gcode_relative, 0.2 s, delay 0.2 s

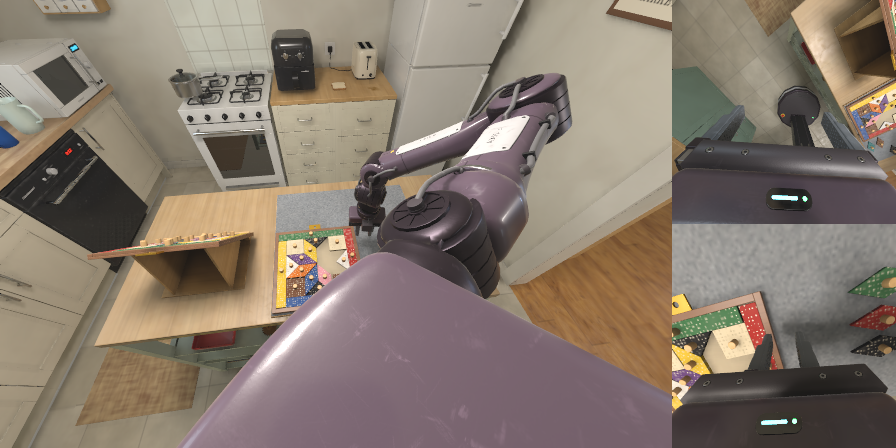R 263 -502 78, 5 -8 -100, -86 -51 0, 32. L 510 222 452, 0 0 -100, 0 -100 0, 110. Base. Head -57 52. Camera 96 -65 718, 33 -51 -79, -84 -54 0

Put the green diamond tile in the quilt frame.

T1 G91 G1 X-34.3 Y-41.9 Z-5.0 A-0.6 B-0.9 C7.0 S31.8
